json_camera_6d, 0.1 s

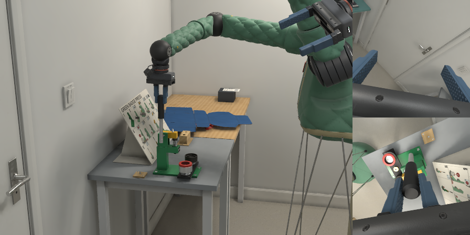R -64 -72 2038, 0 96 28, -92 -11 37, 26. L 275 -189 1135, -91 41 7, -23 -64 74, 110. Base. Camera 842, -1 -96 -28
{"right": {"position": [-0.064, -0.072, 2.038], "rotation": [-0.387, 0.262, -0.884, -0.922, -0.113, 0.370], "gripper": 0.026}, "left": {"position": [0.275, -0.189, 1.135], "rotation": [-0.346, -0.656, -0.671, -0.226, -0.636, 0.738], "gripper": 0.110}, "base": [0.000, 0.000, 0.000]}

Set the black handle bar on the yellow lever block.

{"right": {"position": [-0.036, -0.110, 2.038], "rotation": [-0.177, 0.279, -0.944, -0.984, -0.047, 0.171], "gripper": 0.000}, "left": {"position": [0.275, -0.188, 1.134], "rotation": [-0.346, -0.657, -0.670, -0.226, -0.635, 0.739], "gripper": 0.110}, "base": [0.000, 0.000, 0.000]}
